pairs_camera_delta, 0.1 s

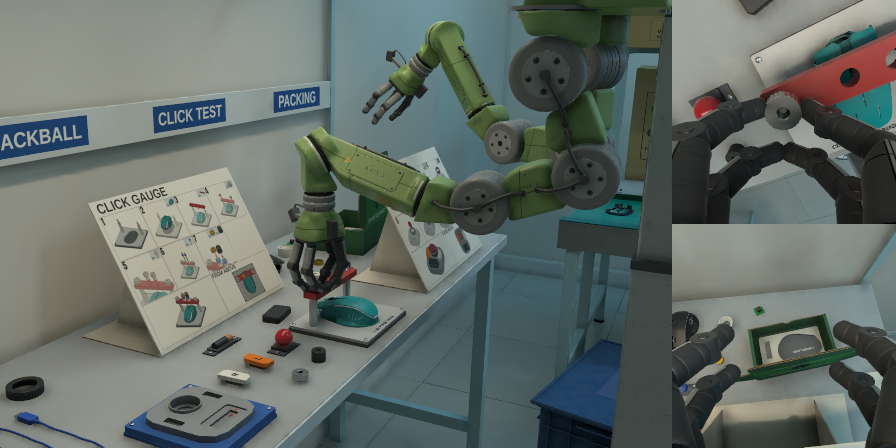R 114 -285 1870, -58 62 53, 53 -21 82, 74, tips 18 -45 146, 18 45 147, -18 45 147, -18 -45 147. L -32 116 1381, 0 97 25, 80 -15 58, 21, tips 19 17 146, 18 -19 146, -18 -6 142, -18 6 142. Base. Camera 562, 1 -97 -25

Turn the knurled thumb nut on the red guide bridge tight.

R: position x=+0 y=+0 z=+0 rotation rx=+0.1 ry=+0.0 rz=+0.0 grip=+1 thumb thumb_x=+0 thumb_y=+0 thumb_z=+0 index index_x=+0 index_y=+0 index_z=+0 middle middle_x=+0 middle_y=-1 middle_z=+0 ring ring_x=+0 ring_y=+0 ring_z=+0 | L: position x=-9 y=+0 z=-3 rotation rx=+0.0 ry=+28.5 rz=+7.6 grip=-15 thumb thumb_x=-1 thumb_y=-12 thumb_z=-4 index index_x=+0 index_y=+19 index_z=-6 middle middle_x=+0 middle_y=+4 middle_z=-1 ring ring_x=+0 ring_y=-4 ring_z=-1 | base forward=+0 left=+0 turn_left=+0.0
